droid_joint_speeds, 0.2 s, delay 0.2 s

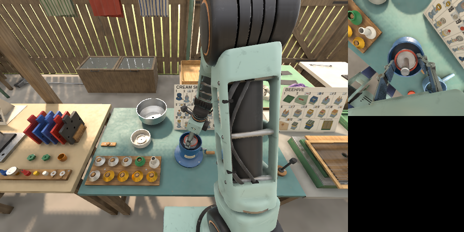R joints -20 26 -19 127 29 28 -85, 420 47 146, 5 9 -99, 89 -47 0, 70. Torso joints 421. Base. Camera 0 135 766, 69 0 -73, 0 -100 0

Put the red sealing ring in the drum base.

[0.03, 0.03, 0.03, 0.00, 0.03, -0.04, -0.03, 0.52, 0.000, 0.000, 0.000, 0.00]
